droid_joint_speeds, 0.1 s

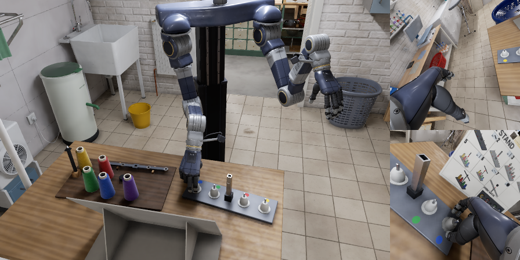R joints -32 15 40 94 -21 -69 18, 517 -260 916, 0 0 -100, 88 -47 0, 48, tips 15 15 125, 24 78 126, 6 78 126, -10 41 64, -22 40 58. L joints 13 46 -7 107 10 -115 1, 514 234 1163, 0 0 -100, -100 0 0, 96, tips 15 12 123, 21 -106 124, 4 -106 125, -13 -107 122, -28 -104 102. Torso joints 700. Base. Camera 1337 -452 1756, -80 19 -57, 26 96 -4

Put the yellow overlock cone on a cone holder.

[0.11, 0.13, 0.05, 0.45, -0.19, -0.54, 0.04, 0.42, 0.000, 0.000, 0.000, 0.000, 0.000, 0.000, 0.000, 0.000, 0.000, 0.001, 0.000, 0.015, 0.000, 0.000, 0.000, 0.00, 0.00, 0.00, 0.01, 0.00, -0.01, 0.00, 0.00, 0.000, 0.000, 0.000, 0.000, 0.000, 0.000, 0.000, 0.000, 0.000, 0.000, 0.000, 0.000, 0.000, 0.000, 0.000, 0.000, 0.000, 0.000, 0.00]
